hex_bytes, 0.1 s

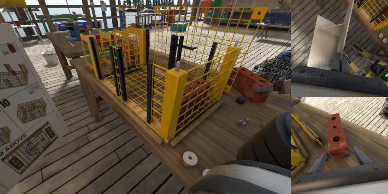R 523 283 445, -5 61 79, 100 0 7, 84. L -305 57 76, 10 94 33, 96 0 -28, 3. Base. Head -40 36. Camera 1085, 0 59 81, 100 0 0

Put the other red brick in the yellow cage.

9258068137F86FE7F53CE800800800800800800FF9800800800800800
